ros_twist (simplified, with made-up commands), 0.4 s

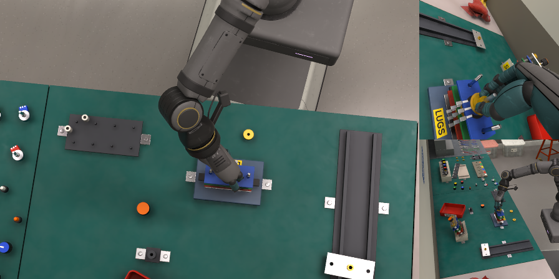R 506 24 106, -3 9 -100, 65 76 5, 8, tips 13 28 104, 18 48 106, 4 50 104. Base. Camera 703 50 1344, -20 -6 -98, -27 96 -1

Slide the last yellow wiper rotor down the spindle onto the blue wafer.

twist: {linear: {x: 0.000, y: -0.001, z: -0.016}, angular: {x: 0.00, y: 0.00, z: 0.00}}
gripper: {position: 0.000}
thumb: {thumb_x: -0.002, thumb_y: -0.010, thumb_z: 0.003}
index: {index_x: 0.000, index_y: 0.007, index_z: 0.004}
middle: {middle_x: 0.000, middle_y: 0.000, middle_z: 0.000}
cmd_vel: {linear: {x: 0.000, y: 0.000}, angular: {z: 0.000}}
